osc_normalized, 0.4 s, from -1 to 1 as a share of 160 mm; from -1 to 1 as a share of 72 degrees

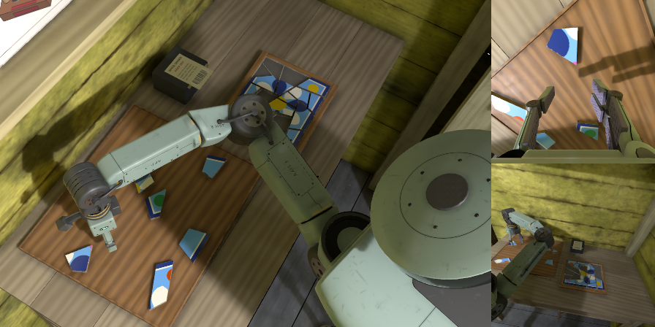R 657 308 70, -1 -1 -100, 95 -32 -1, 64. Base. Camera 172 477 1267, 29 -39 -87, -70 -71 9

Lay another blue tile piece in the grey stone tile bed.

[0.005, 0.400, -0.079, -0.001, 0.001, -0.014, -0.07, 0.000, 0.000, 0.000]
